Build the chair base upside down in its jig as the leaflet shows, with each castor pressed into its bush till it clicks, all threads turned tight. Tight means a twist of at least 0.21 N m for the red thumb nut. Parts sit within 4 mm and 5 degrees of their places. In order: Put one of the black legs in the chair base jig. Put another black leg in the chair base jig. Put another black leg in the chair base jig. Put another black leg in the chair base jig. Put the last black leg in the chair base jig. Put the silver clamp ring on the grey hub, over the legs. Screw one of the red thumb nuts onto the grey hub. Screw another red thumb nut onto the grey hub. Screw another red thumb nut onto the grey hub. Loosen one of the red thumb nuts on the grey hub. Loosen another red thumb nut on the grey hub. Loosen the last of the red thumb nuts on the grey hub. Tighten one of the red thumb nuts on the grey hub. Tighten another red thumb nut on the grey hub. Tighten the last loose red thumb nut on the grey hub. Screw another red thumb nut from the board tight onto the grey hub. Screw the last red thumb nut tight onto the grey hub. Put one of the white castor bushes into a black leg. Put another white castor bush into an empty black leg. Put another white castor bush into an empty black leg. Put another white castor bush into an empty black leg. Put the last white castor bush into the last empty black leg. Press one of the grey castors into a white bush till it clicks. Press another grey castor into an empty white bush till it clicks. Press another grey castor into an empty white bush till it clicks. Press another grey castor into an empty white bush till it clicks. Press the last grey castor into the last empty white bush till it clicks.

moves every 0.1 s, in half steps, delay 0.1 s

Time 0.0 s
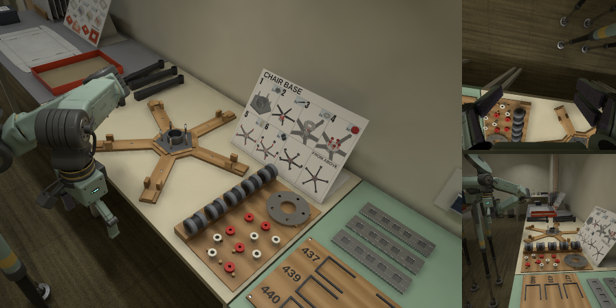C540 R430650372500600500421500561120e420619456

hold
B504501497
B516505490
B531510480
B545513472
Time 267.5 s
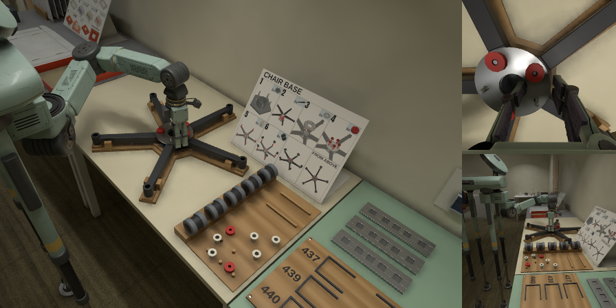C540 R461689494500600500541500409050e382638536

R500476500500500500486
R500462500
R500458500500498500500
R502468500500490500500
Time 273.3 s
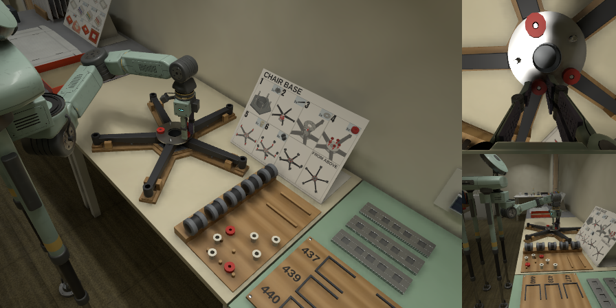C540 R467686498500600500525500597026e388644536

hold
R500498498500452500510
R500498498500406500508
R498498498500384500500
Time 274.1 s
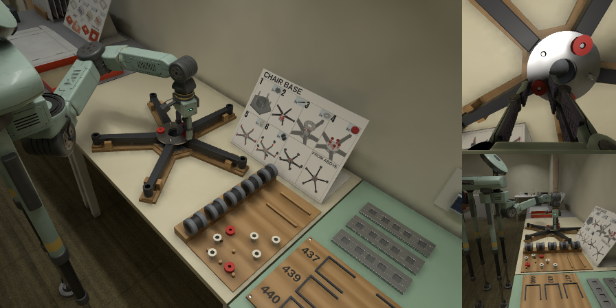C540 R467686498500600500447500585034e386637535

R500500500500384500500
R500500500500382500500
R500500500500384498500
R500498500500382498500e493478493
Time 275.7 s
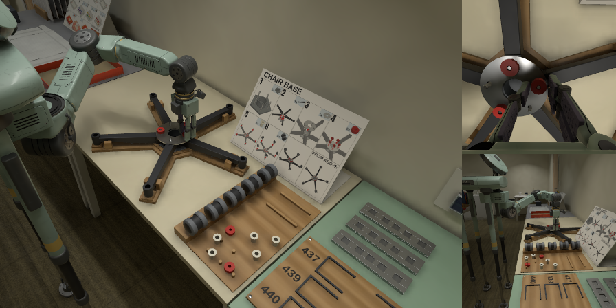C540 R467686498500600500577500436034e383626532

R500500500500382500500
R500500500500380500500e502506502
R500500500500392500485e502502500
R500502500500430500500
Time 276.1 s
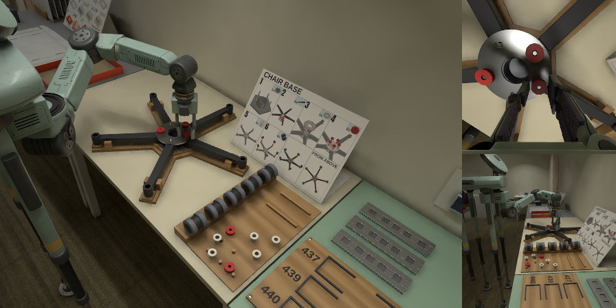C540 R467685498500600500599500513034e383625532

R500500500500482500500
R500498500500544500500
R500498500500590500500
R500498500500614500500e508544513
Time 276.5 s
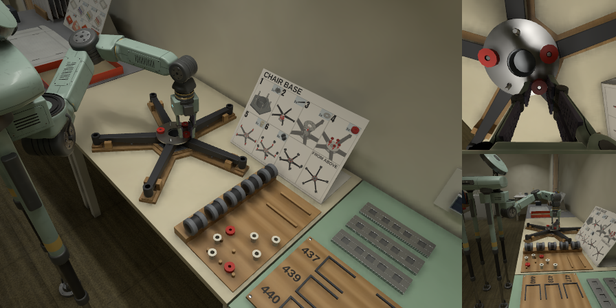C540 R467686498500600500595500531027e383626533

R500498500500616500500
R500498500500616500490
R500498500500616500500
R502498498500618500500
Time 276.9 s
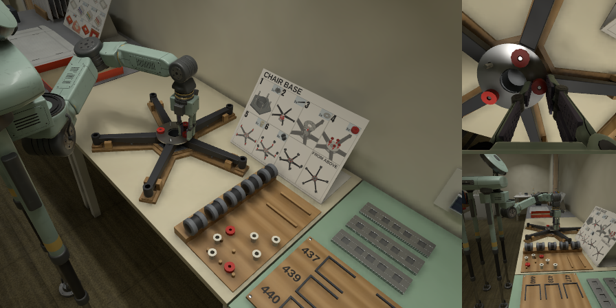C540 R467686498500600500588500452026e385635535

R502498498500618500500e508512501
R502498498500616500500e502498500
R500498498500618500500
R500498498500618500500e502500500
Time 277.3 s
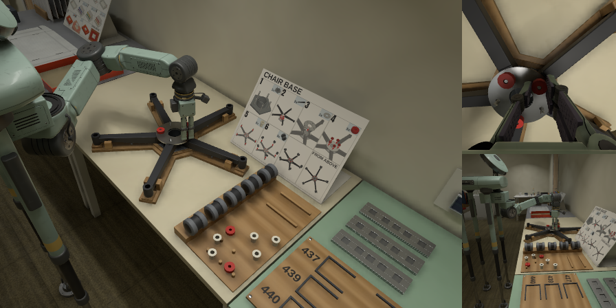C540 R467686498500600500524500403026e386638536

R500498498500618500500e500494498
R500498496500618500500
R500498496500618500500e502500500
R500498496500618500500e502490498
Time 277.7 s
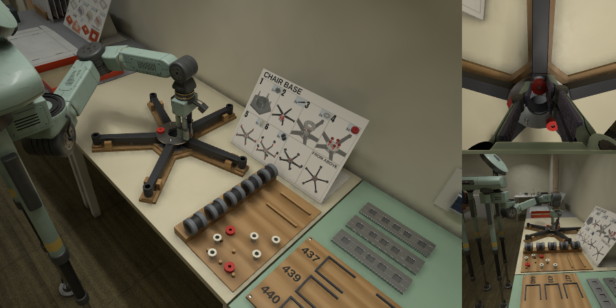C540 R467686498500600500444500417026e386639536

R500498498500618500500
R500498498500616500500e500500500
R500498498500616500500e498490498
R498498498500618500500
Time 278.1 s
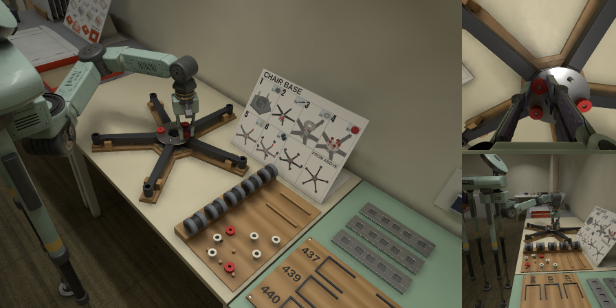C540 R467686498500600500401500486026e386639536

R498498498500618500500e500500500
R498498498500620500500e496496500
R498498498500618500500
R498498498500616500500e500502500
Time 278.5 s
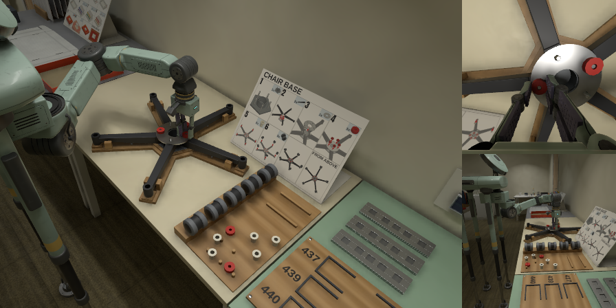C540 R467686498500600500424500564026e386639536

R498498498500618500500e498492498
R498498500500620500500
R498498500500610500500
R498496500500572500500
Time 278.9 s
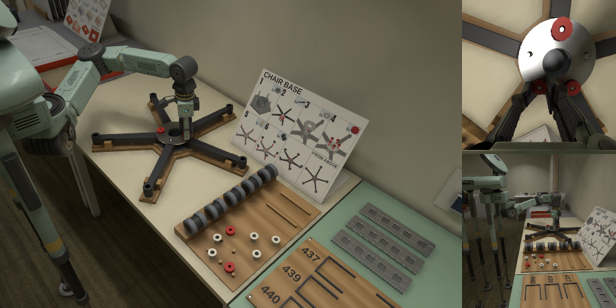C540 R467686498500600500485500599026e386639536

hold
hold
R498496500500500500500
hold
R498496500500492500510
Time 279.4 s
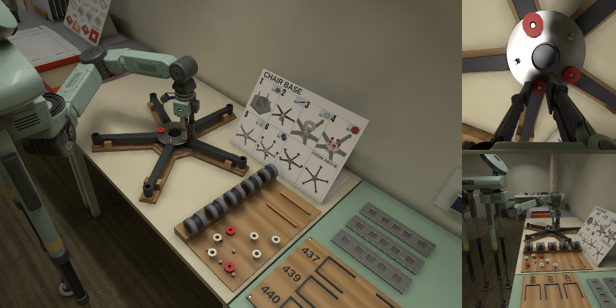C540 R467686498500600500527500596026e387642536

R498496500500458500508
R500498500500418500500
R500502500500398500500
R500500500500394500500
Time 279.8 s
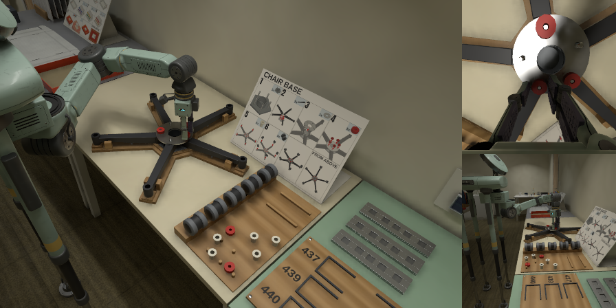C540 R467685498500600500500500600034e386640536

R500500500500394500500
R500500500498392500500
R500500500498392500500e491462491
R500500500500392500500
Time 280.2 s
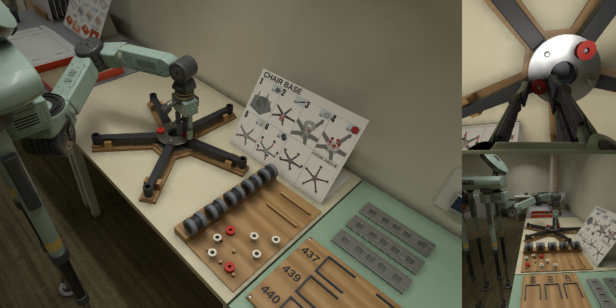C540 R467686498500600500431500573034e385634535

R500498500500392500500
R500500500500394500500e491474493
R500500502500396500500e498500500
R500500500500394500500
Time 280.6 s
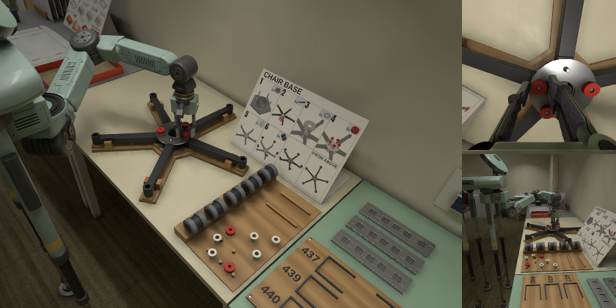C540 R467685498500600500400500505034e384626532

R500500500500392500500e500500500
R500500500500394500500e500500500
R500500500500394500500
R500500500500392500500e500502500
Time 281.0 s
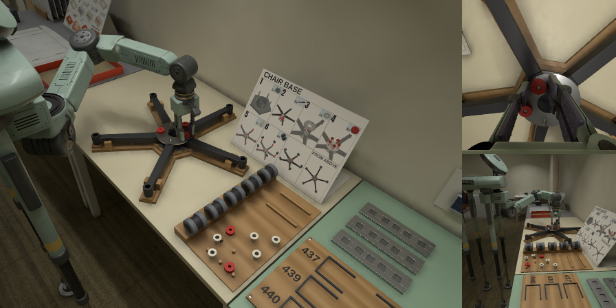C540 R467686498500600500423500436034e384626532

R500498500500394500500e500500500
R500502500500400500466e500506502
R500500500502438500500
R500500498500486500500
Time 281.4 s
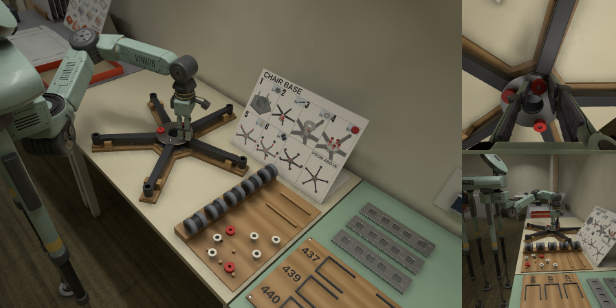C540 R467685498500600500488500401034e383625532

R500498500500544500500
R500500500500586500500
R500500500500608500500
R500500498500612500500
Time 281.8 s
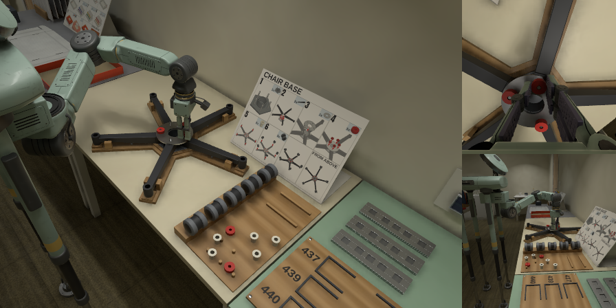C540 R467686498500600500467500405026e384629533

R500498498500614500500
R500498498500614500500
R500498498500614500500
R500498498500616500500
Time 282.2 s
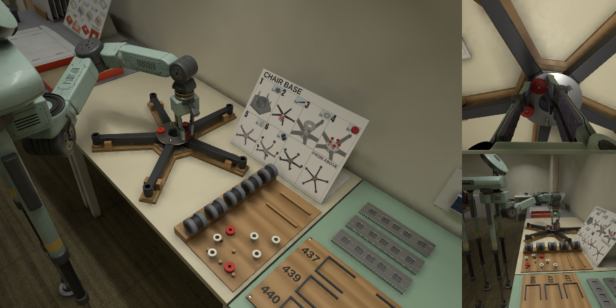C540 R467686498500600500410500456026e385636535

R500498498500614500500e500506502
R500498498500612500500
R500498498500612500500e500500500
R500498498500612500500e498490498
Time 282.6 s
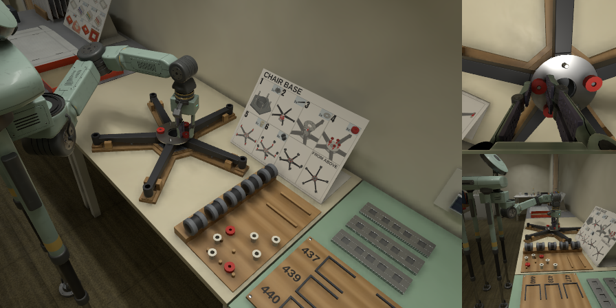C540 R467686498500600500406500535026e386639536

R500498498500614500500
R500498498500616500500
R500498500500620500500
R500498500500616502500
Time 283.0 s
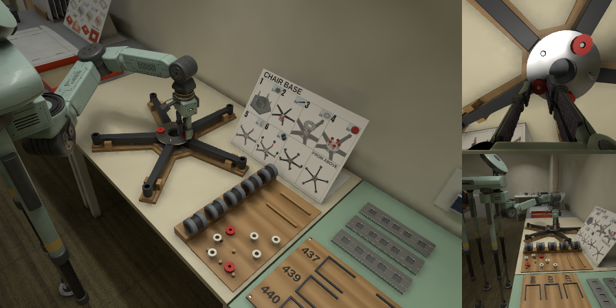C540 R467686498500600500457500590027e386640536

R500498500500588500500
R502500500500558500500
R502500500500534498500
R504500500500520500500
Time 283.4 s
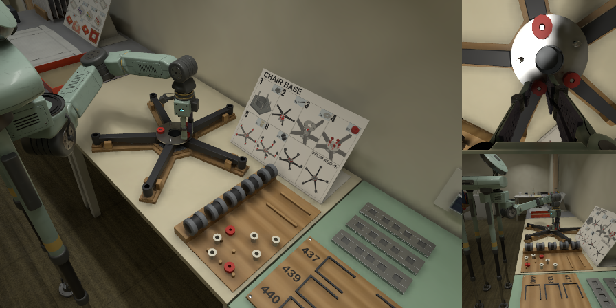C540 R467686498500600500518500598026e388645536

R504500500500514500500
hold
hold
R502500500500504498510
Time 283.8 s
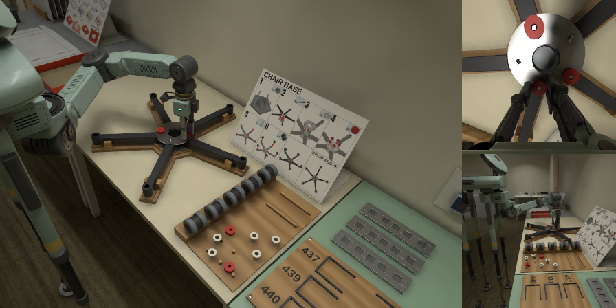C540 R467686498499600500525500597026e388645536

hold
R502500500
hold
hold
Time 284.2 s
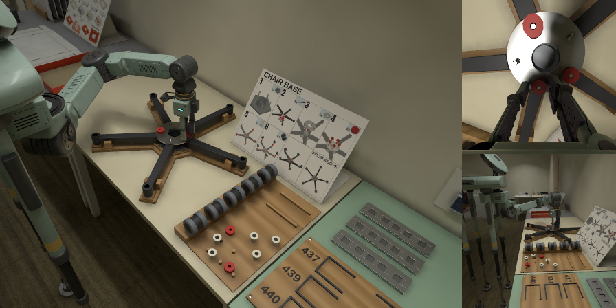C540 R467686498500600500527500596036e388645536

hold
R500490500
R500478500
R500472500500498500500e498470496
R498478500500492500500e489460495
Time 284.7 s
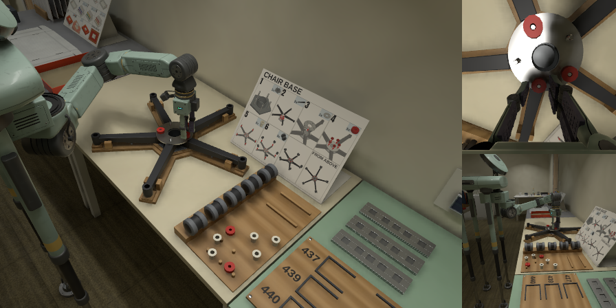C540 R467683498500600500527500596037e388644536

R496486500500476500500e485448492
R494494501500458500500
R490498501500434500500
R488500501500418500500
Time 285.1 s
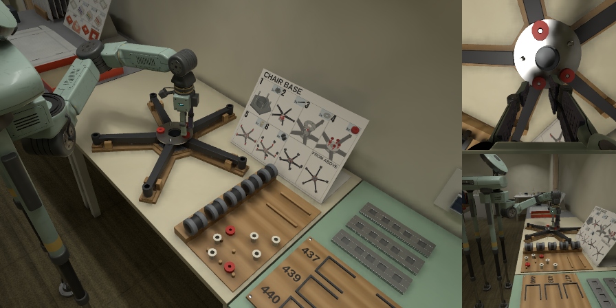C540 R466680498500600500512500599037e386636535

R486500504500408500500
R486500504500406500500
R486500504500404500500e479480496
R488500501500404500500e481482496
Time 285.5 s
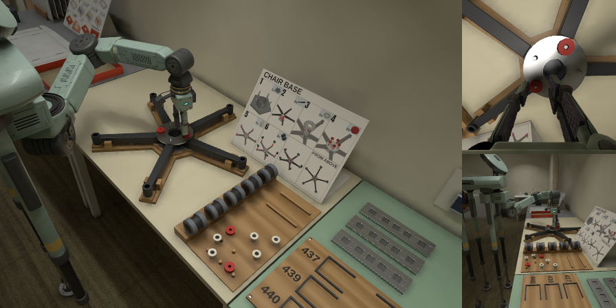C540 R464680498500600500452500588037e381630534

R488500503500404500500
R486500504500406500500
R486500504500404500500e479476492
R486500502500406498500e481490496
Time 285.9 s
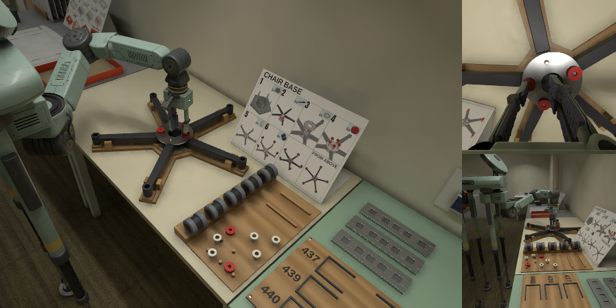C540 R461680499500600501407500537037e378625532

R486500502500404500500e486508504
R486500504500404500500e486500500
R488500503498404500500e488510503
R488500501500404500500e486504502
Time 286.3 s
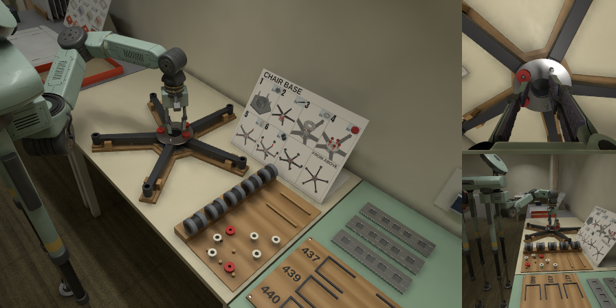C540 R458680499500600500404500471037e374624532

R488500501500404500500e486500500
R486500504500406500500e486500500
R486500504500406500500e483492496
R486500504500404500500e486496498
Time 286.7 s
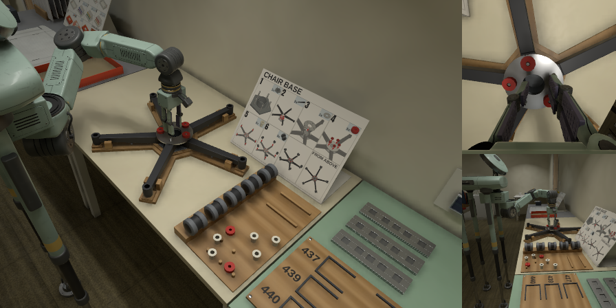C540 R456680500500600500437500422036e371625532

R486500502500406500500e486502500
R486500502500404500500e484496498
R488500503500406500500e488502499
R488498503500404500500e485492496
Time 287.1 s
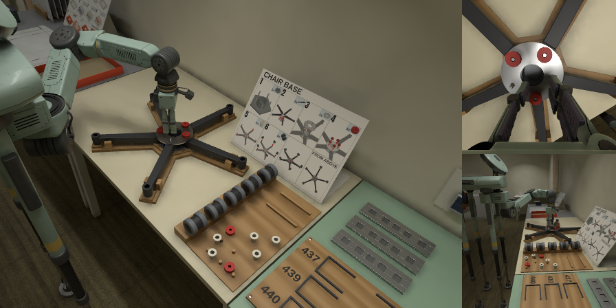C540 R453680500500600500508500400037e368624532

R486500504500404500500e486506502
R486500502500404500500e486502500
R486502502500404500500e486504500
R486500504500406500500e486500498
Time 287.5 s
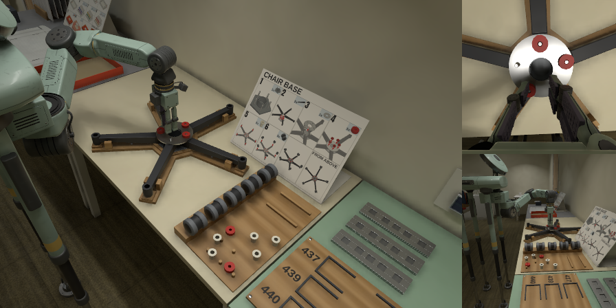C540 R450680501500600500570500428037e365624532

R488500501500406500500e485490494
R488500501500404500500e488502499
R486500504500406500500e486500498
R486500504498404500500e484504500
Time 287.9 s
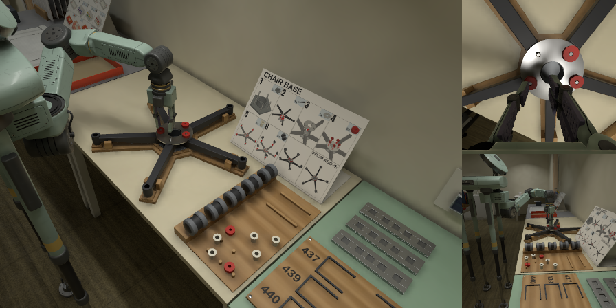C540 R448680501500600501599500487037e362623531

R486500502500404500500e485496496
R488500501500410500500e485488492
R490500503500424500500e484474486
R492500503500438500500e486474487
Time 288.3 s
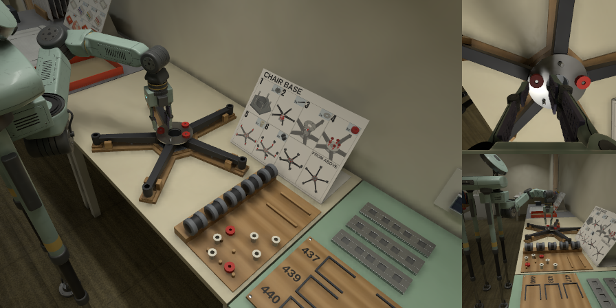C540 R445680502500600500589500545036e359623530

R494510501500462500500
R496520500500482500500
R500526500
R500522500
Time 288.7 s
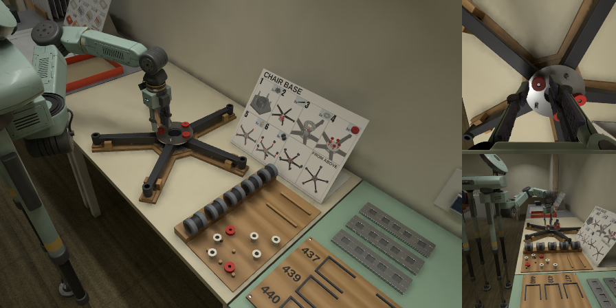C540 R443682502500600500565500576037e357620528

R500516500
hold
hold
hold
